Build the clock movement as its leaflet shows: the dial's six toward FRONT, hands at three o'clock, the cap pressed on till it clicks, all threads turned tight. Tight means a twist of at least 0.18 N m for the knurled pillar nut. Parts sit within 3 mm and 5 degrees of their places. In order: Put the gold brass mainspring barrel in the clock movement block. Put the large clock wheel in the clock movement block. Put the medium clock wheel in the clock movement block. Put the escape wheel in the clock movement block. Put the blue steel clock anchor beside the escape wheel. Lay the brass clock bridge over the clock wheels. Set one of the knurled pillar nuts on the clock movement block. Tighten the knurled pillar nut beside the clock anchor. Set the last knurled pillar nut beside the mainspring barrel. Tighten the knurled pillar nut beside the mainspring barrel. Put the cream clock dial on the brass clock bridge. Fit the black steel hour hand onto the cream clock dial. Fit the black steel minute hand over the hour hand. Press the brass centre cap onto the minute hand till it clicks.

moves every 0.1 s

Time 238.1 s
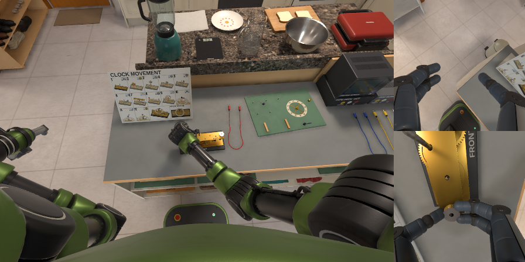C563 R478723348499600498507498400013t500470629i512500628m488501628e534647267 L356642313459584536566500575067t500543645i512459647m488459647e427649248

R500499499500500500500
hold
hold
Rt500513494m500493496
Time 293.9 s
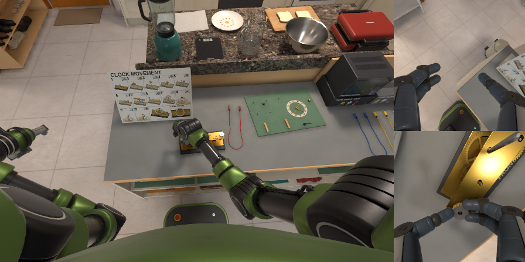C563 R478724351499600500568501427013t500484628i512513630m488515630e537647268 L356642313459584536566500575067t500543645i512459647m488459647e427649248

hold
Rt500508496i500494496m500493497
Rt500502499i500498499m500498499
Rt500499500i500501500m500501500
Rt500498500i500502500m500502500
Rt500497500i500503500m500503500
Rt500496500i500505500m500504500
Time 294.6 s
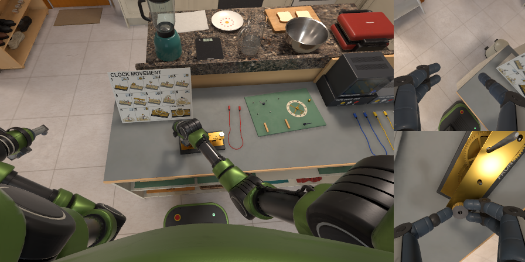C563 R477723351499600501568501427019t500481629i512516631m488517630e537647268 L356642313459584536566500575067t500543645i512459647m488459647e427649249

R501499499t500495500i500508500m500505500
Rt500497500i500508499
Ri500504500
Ri500501500
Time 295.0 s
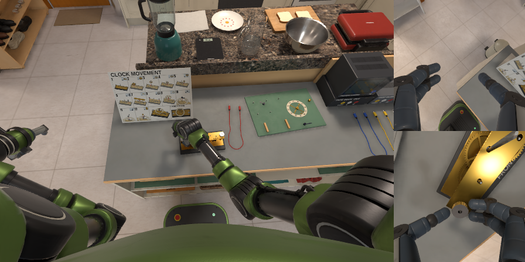C563 R478723351499600501568501427029t500477629i512523630m488522630e538647268 L356642314459584536566500575067t500543645i512459647m488459647e427649249

R501499499500496500500
R501500499500480500500i500499500
R501500499500464499500
R501500499500451500500
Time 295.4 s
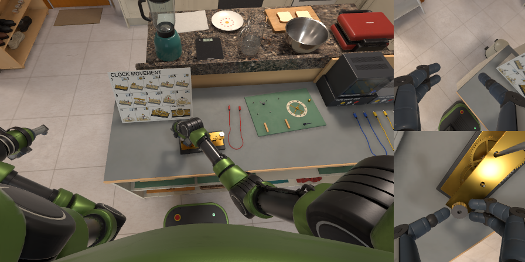C563 R478723351500600500577500437029t500477629i512523630m488522631e537647270 L356642314459584536566500575067t500543645i512459647m488459647e427649249

R500499499500444500500
R500499499500440501500
R499498500500439501500
R500498499500439501500
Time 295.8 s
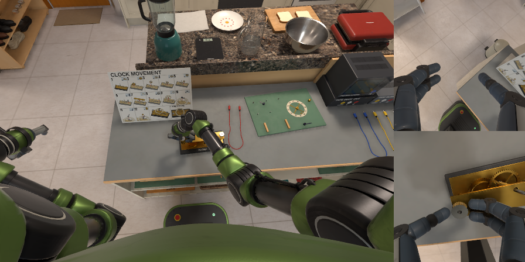C563 R478724350500600500600500500029t500477629i512522630m488522631e535644278 L356642314459584536566500575067t500543645i512459647m488459647e427649249

R500498499500439500500
R502499499500439500500
R502499499500439500500
R502499498499439499500
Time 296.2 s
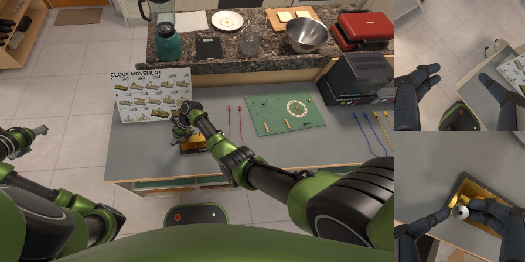C563 R478724350499600501573500568029t500477629i512522630m488522631e528637291 L356642314459584536566500575067t500543645i512459647m488459647e427649249

R502499498499439499500
R502498498500439499500
R502498498500441499500
R502498498500456499500
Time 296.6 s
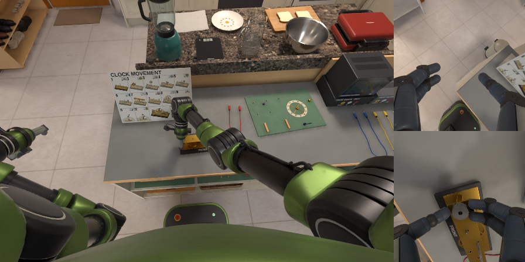C563 R478724350499600501508499600029t500477629i512522630m488522631e518627301 L357642313459584536566500575067t500543645i512459647m488459647e427649248

R501498498500476499500
hold
R502498499500498499500
R502499499
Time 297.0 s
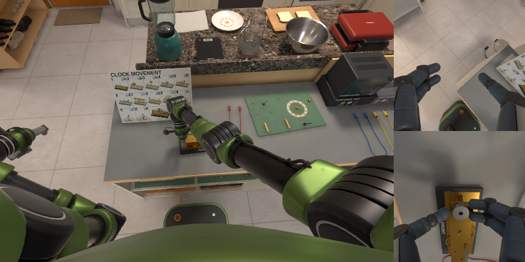C563 R478723350499600500478500597029t500477629i512522630m488522631e515624304 L357642313459584536566500575067t500543645i512459647m488459647e427649249

hold
hold
Rt500502500i500498500m500498500
Rt500504500i500495500m500495500
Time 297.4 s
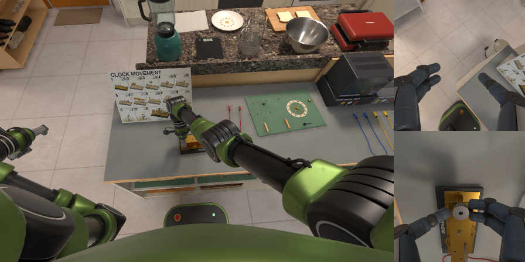C563 R478724350500600500477500597027t500478629i512522630m488521630e515623304 L357642313459584536566500575067t500543645i512459647m488459647e427649248

hold
Rt500504500i500495500m500495500
Rt500504500i500495500m500498500
Rt500504501i500495501m500501500
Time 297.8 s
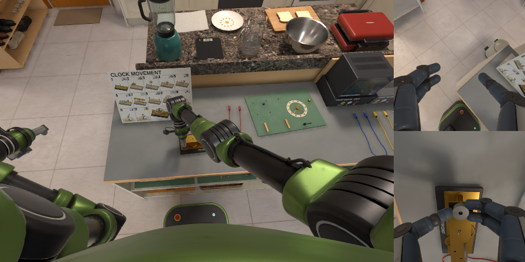C563 R478723350500600500478500597019t500482629i512517630m488518631e515623304 L357642313459584536566500575067t500543645i512459647m488459647e427649248

Rt500499500i500498500
Rt500503498i500498498m500496498
Rt500508495i500494496m500492497
Rt500507496i500496497m500493497
R501498499500501500500i500495498
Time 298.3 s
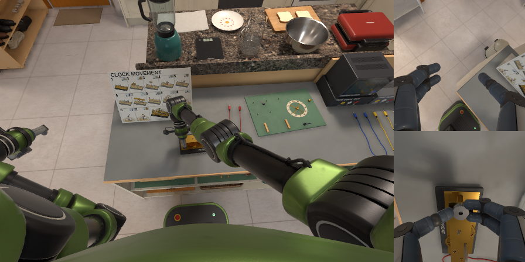C563 R478724350500600500478500597016t500483628i512515630m488517630e515623304 L357642313459584536566500575067t500543645i512459647m488459647e427649248

R501498499500512500500t500507496i500494497m500494497
R501498499500526501500t500508495m500493497
R501498499500537501500t500509495i500493497m500492497
R501498499500541501500m500491497
